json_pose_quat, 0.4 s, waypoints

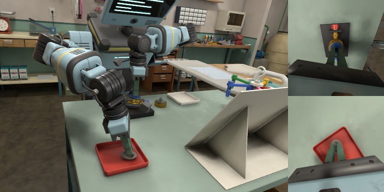R 692 -278 32, 16 29 -94, 86 -50 0, 9. L 436 -109 96, 0 1 -100, -93 38 0, 9. Base. Camera 1120 -550 411, -75 54 -37, 55 83 10
{"right": {"position": [0.692, -0.278, 0.032], "rotation": [0.084, -0.854, -0.492, -0.145], "gripper": 0.009}, "left": {"position": [0.436, -0.109, 0.096], "rotation": [0.002, -0.558, 0.830, 0.002], "gripper": 0.009}, "base": [0.000, 0.000, 0.000]}

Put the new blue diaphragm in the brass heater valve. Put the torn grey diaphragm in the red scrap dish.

{"right": {"position": [0.692, -0.279, 0.031], "rotation": [0.085, -0.855, -0.492, -0.144], "gripper": 0.031}, "left": {"position": [0.436, -0.109, 0.093], "rotation": [0.001, -0.558, 0.830, 0.004], "gripper": 0.024}}
